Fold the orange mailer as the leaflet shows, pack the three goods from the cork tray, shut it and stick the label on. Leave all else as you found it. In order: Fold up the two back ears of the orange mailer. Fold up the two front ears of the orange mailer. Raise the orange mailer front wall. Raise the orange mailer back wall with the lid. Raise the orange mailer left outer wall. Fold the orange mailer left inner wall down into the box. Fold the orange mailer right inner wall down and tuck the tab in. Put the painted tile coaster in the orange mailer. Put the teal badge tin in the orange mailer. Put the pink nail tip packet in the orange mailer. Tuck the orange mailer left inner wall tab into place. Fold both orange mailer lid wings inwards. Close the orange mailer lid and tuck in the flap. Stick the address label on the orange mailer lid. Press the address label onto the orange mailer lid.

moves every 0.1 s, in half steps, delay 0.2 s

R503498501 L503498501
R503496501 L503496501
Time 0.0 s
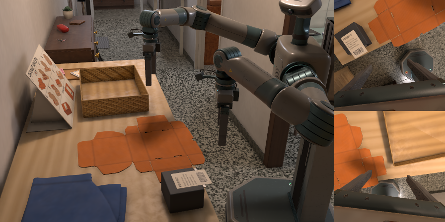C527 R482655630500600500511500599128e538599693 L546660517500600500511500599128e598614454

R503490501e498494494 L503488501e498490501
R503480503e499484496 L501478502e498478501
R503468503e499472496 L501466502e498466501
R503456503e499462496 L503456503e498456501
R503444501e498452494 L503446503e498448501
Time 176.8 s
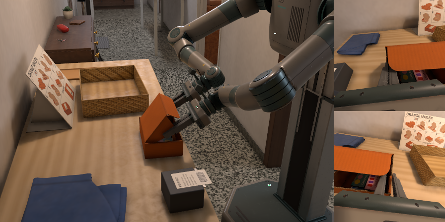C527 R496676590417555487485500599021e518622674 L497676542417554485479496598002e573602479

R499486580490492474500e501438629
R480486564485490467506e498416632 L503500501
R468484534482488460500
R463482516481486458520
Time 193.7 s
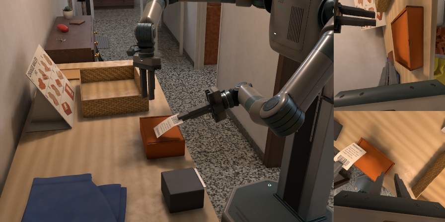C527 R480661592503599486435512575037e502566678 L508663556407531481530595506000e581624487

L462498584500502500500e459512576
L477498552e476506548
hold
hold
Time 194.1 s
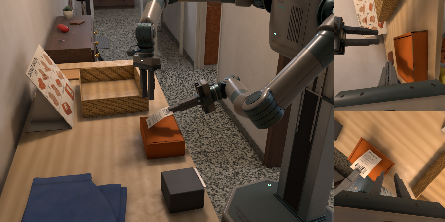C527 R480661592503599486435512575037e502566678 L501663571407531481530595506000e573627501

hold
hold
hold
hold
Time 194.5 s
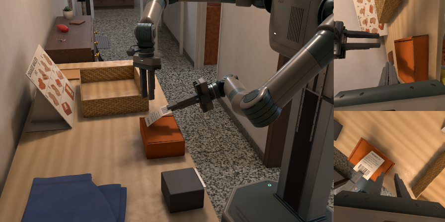C527 R480661592503599486435512575037e502566678 L500663572407531482531595506000e573626502

hold
L503498497
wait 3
R505504481503504501500 L501514497
R508512460507508502500 L500528496
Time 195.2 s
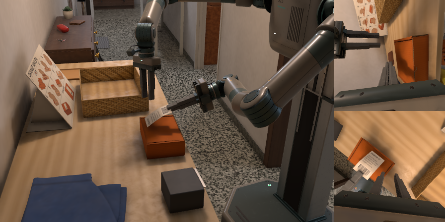C527 R480661592503599486435512575037e502566678 L500664572407531482530595506000e573626502

R512524431511514502500 L502540495
R516532408516518502500e488514371 L507542495
R516538397516520502500e493518357 L510542498
R516542397516520502500 L515542500500502500500
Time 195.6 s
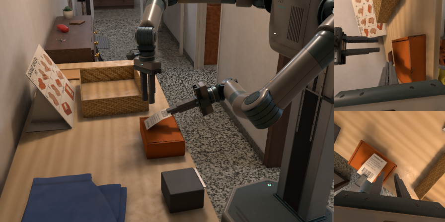C527 R481664583502600491440508580037e500567666 L500669571407531482530595506000e575629502

R514552421512516504500 L516542502e511516506
R512560448510510503500 L514538503
R508560476505506502500 L510526503
R503552490
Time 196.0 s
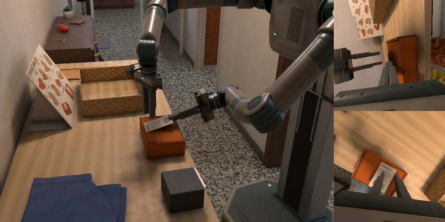C527 R483674569500600500448500586037e500571646 L502677571407531482530595506000e577632503

R501542497
R502534499 L503500501500500500512
L503496501
R502510499 L505494502
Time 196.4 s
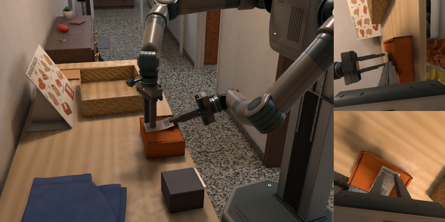C527 R483681568500600500449500586036e501577643 L502678572407531482530595505012e578633503

L519494505
L537494507
L560496511e515516500
L574500514500500500496e519522503
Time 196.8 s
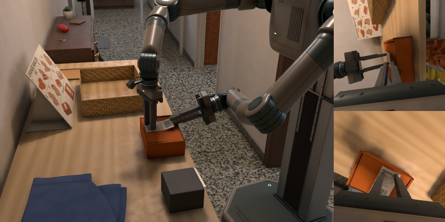C527 R483681568500600500449500586037e501577643 L505677572407531482531595505012e578633503

L570516514e523526508
R503504501499500498497 L554536511500498500494e524530512
R503504501499500498497 L530554505e523530515
L511562502e518526514
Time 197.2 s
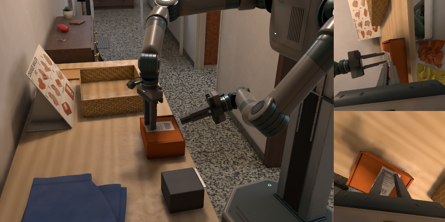C527 R483681568500600500449499586034e501577643 L516679574407531483531595506000e582637504

L495552498
L483534496
L474514495
R506504500 L472504494
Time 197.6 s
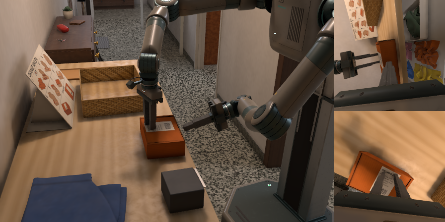C527 R483681568500600500449500586034e501577643 L516688574407531482530595506000e584641506

R520504503 L479500495
R540504508
R561504513e498494516 L497498499
R573504517
